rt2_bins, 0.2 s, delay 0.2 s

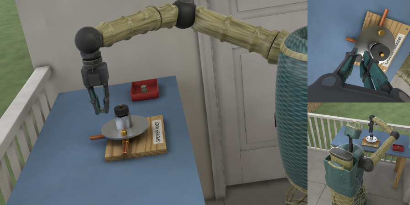R 761 93 157, 1 1 -100, -96 -29 -1, 18. Base. Camera 163 1272 702, 30 -87 -39, -95 -27 -15

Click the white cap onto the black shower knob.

0 116 118 124 128 128 128 255 128 128 128
